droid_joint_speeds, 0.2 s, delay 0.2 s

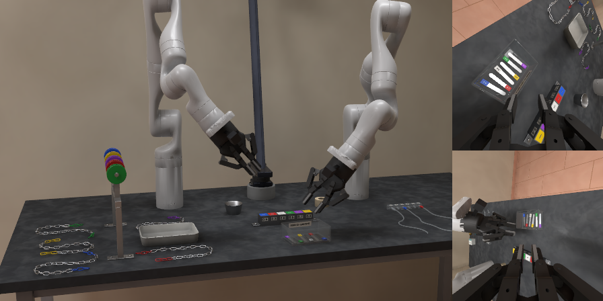R joints -3 19 -8 122 -59 43 48, 437 -115 209, 15 63 -76, 17 -77 -61, 13. L joints 2 38 -12 115 -55 37 74, 432 68 96, -6 -60 -80, -60 -62 51, 35. Camera 2022 -411 555, -97 14 -18, 14 99 -1

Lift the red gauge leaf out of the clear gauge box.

[0.00, 0.00, 0.00, 0.00, 0.00, 0.00, 0.00, 0.85, 0.09, -0.07, 0.04, 0.05, -0.03, -0.12, -0.15, 0.83]
